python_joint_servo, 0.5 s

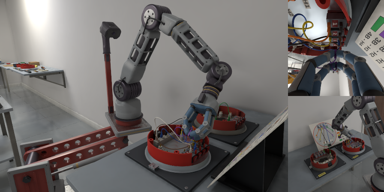R joints 65 26 107 -53 61 34, 381 -550 112, -63 -30 -72, 42 -91 1, 0, tips 19 -8 146, 18 7 144, -18 8 146, -18 -8 147. Torso joints 285. Base. Camera 23 -1037 414, 34 90 -27, 93 -36 -2
arm.servo_j([1.130, 0.455, 1.865, -0.928, 1.060, 0.588])
arm.gripper.move(0.000)
arm.move_thumb(0.019, -0.008, 0.146)
arm.move_index(0.018, 0.007, 0.144)
arm.move_middle(-0.018, 0.008, 0.146)
arm.move_ring(-0.018, -0.008, 0.147)
torso.move(0.285)
base.move(0.000, 0.000, 0.000)

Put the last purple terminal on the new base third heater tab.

arm.servo_j([1.125, 0.397, 2.024, -1.107, 0.908, 0.827])
arm.move_thumb(0.019, 0.013, 0.134)
arm.move_index(0.018, -0.020, 0.128)
arm.move_middle(-0.018, -0.023, 0.126)
arm.move_ring(-0.018, 0.024, 0.126)
